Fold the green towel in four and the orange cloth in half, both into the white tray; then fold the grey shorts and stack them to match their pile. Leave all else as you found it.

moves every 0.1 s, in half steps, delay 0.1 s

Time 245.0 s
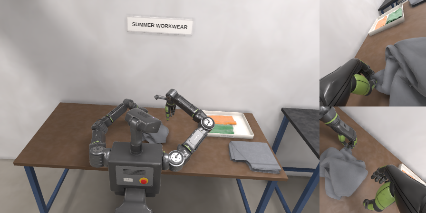C531 R529740599499597476504524597059t515510624i521584625m504584625r488585621l472587609e587716547 L485774641515599502418513445000t518452620i520440625m504445623r488447621l472445610e412748572

L487466511503490495500
L490472508503492497500
L490478506503494497500
L493486503
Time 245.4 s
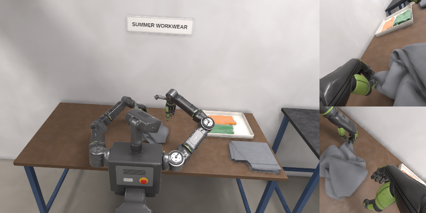C531 R529740599499597476504524597059t515510624i521584625m504584625r488585621l472587609e587716547 L483768644518598505422517440000t518452620i520440625m504445623r488447621l472445610e410746572

hold
hold
hold
L495484497502498499500
L488468497502496499500
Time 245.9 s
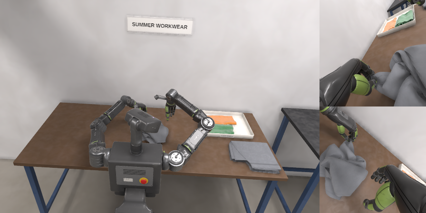C531 R529740599499597476504524597059t515510624i521584625m504584625r488585621l472587609e587716547 L483767644518598505423518439000t518452620i520440625m504445623r488447621l472445610e409746572

L484456498505494497500
L484452498505492495500e481478495
L480448499505490495500t502473484
L478442499505490495500
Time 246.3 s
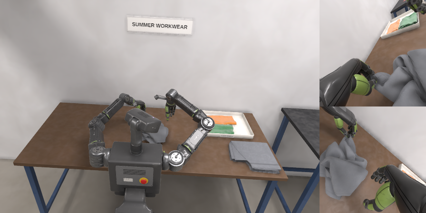C531 R529740599499597476504524597059t515510624i521584625m504584625r488585621l472587609e587716547 L479758645520597510427522436000t518452620i520440625m504445623r488447621l472445610e406741571

L478438499505490495500i499524490
L478434499507490496500m501507497r500501500
L478432499508488494500t502473483i498525489l500501500
L476428498508488494500m500506498
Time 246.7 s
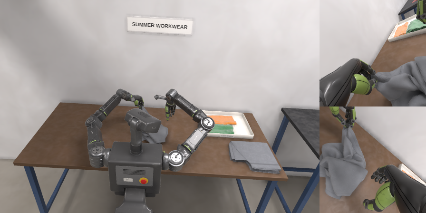C531 R529740599499597476504524597059t515510624i521584625m504584625r488585621l472587609e587716547 L475745645523596516433528432000t520450620i526440626m504448623r488448621l472445610e402737570

L476426497510488494500i495526489r500501500
L477424495512486494500
L477424493512486494500t503474484l501501500
L478424491512488493500i500527488m501506497r500501500e480466487
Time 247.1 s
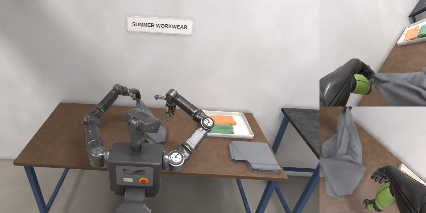C531 R529740599499597476504524597059t515510624i521584625m504584625r488585621l472587609e587716547 L470729645525593525441536428000t518450620i519439626m503448623r488449621l472446610e399731568

L476426488514488493500e480470487
L476428486513486495500e484474488
L479432485512488494500t501473483
L479432485512488494500
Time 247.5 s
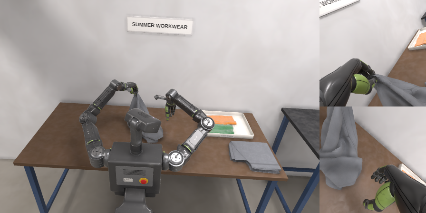C531 R529740599499597476504524597059t515510624i521584625m504584625r488585621l472587609e587716547 L466714644526589536450545426000t520450620i522439627m504450622r488449621l473447610e395725566

L481436485512488494500i498528488
L483440484512490494500
L483444484509490496500i498528488l500501500
L485450484509492496500
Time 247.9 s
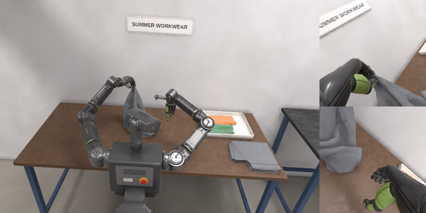C531 R529740599499597476504524597059t515510624i521584625m504584625r488585621l472587609e587716547 L462701641527585546458553426000t519450620i520439627m504450622r488449621l473447610e393720564

L489456487507492496500r500501500
L490464489505494497500m501505498
L496476493504496499500
hold
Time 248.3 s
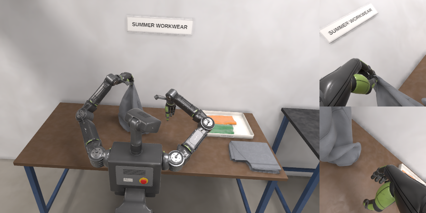C531 R529740599499597476504524597059t515510624i521584625m504584625r488585621l472587609e587716547 L459692639526582551463557427000t520450620i522440627m504450622r488450621l473448610e393717562

hold
hold
hold
hold
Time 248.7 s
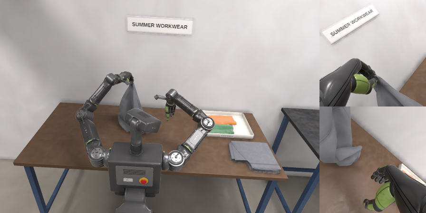C531 R529740599499597476504524597059t515510624i521584625m504584625r488585621l472587609e587716547 L459692640526582551463557427000t520450620i522440627m504450623r488450621l473448610e393717562

hold
hold
hold
hold
